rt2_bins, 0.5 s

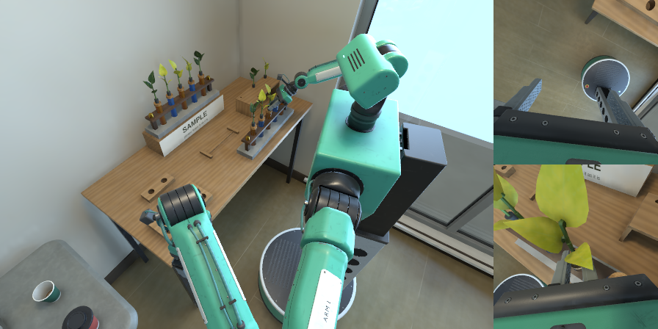R 434 -484 1025, 63 32 -70, 46 -89 1, 17. L 364 432 1222, 0 0 -100, 0 -100 0, 110. Base. Camera 157 639 1852, 23 -62 -75, -94 -35 0

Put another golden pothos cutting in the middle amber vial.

0 128 128 127 128 128 128 167 128 128 128 128 128 128 0 128 128 128
